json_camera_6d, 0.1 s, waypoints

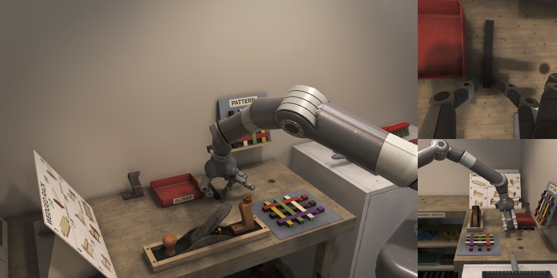R 33 196 1433, -5 77 63, 93 -19 32, 31, tips 0 -28 176, 30 123 158, 0 26 178, -30 125 157. Base. Camera 793, 1 -91 -41
{"arm": {"position": [0.033, 0.196, 1.433], "rotation": [-0.364, -0.603, 0.710, 0.930, -0.190, 0.315], "gripper": 0.031, "thumb": [0.000, -0.028, 0.176], "index": [0.030, 0.123, 0.158], "middle": [0.000, 0.026, 0.178], "ring": [-0.030, 0.125, 0.157]}, "base": [0.000, 0.000, 0.000]}

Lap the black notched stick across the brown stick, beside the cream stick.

{"arm": {"position": [0.033, 0.203, 1.435], "rotation": [-0.369, -0.604, 0.706, 0.927, -0.190, 0.322], "gripper": 0.031, "thumb": [0.000, -0.029, 0.176], "index": [0.030, 0.125, 0.157], "middle": [0.000, 0.026, 0.178], "ring": [-0.030, 0.124, 0.157]}, "base": [0.000, 0.000, 0.001]}
